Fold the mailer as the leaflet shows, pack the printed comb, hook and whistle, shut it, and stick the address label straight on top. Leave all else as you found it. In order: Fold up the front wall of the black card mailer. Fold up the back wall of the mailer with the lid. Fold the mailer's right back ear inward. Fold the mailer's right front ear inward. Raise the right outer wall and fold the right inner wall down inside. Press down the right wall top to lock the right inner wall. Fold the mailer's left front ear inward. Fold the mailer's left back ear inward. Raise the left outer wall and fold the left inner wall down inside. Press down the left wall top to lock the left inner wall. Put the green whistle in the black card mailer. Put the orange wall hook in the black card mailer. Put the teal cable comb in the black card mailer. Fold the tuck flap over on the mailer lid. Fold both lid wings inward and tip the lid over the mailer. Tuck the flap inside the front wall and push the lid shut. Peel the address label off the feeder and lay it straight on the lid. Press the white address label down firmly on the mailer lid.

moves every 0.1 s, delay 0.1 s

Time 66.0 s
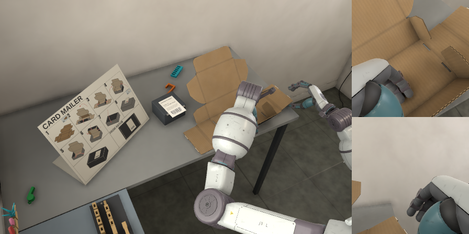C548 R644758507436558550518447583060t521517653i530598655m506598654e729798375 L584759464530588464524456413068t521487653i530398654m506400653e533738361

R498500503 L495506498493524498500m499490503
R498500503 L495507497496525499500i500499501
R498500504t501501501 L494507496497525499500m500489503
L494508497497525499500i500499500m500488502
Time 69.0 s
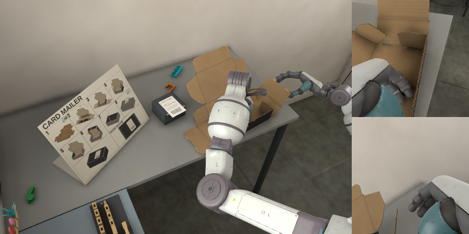C548 R630747516405532492491498600091t521501653i530611655m505612654e745776411 L579758462499586449466451419069t521487653i530396655m506398654e535732368

R465495508476486497500i500504500 Lt500501500m501476501
R464497508476486496500t501496500i500505500m500505500
R461500510477485494500 Lt500500501
R459503515479484494500t501498500
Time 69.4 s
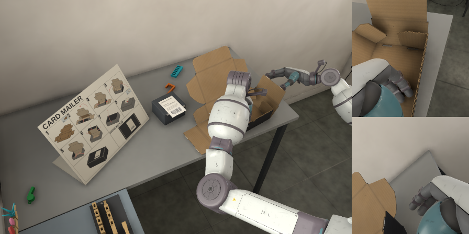C548 R615745517411526461471533590099t522497653i530616655m505616654e730762429 L578758462499586449466451419070t521488653i530396655m506398654e535732368

R461505517482484494500
R465505516485485495500t501501500 Lm500476501
R469505514487487496500
R475504504487489498500t501502501 Lt500499500m500475501
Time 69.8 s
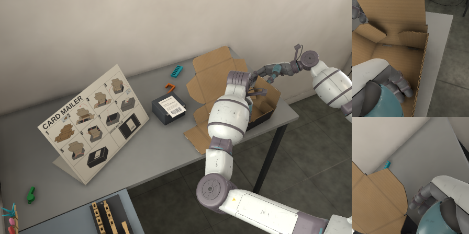C548 R600745522426517435453556568101t522496653i530617655m505617654e707743443 L578758463499586449466451419071t521488653i530396655m506397654e535731368

R481503489487491501500t501503501
R490503477491496501500t500502501
R500502471498502499500i501499500m500499500 Lm502476502
R505503470506508498500t499504500i500496500m500498500
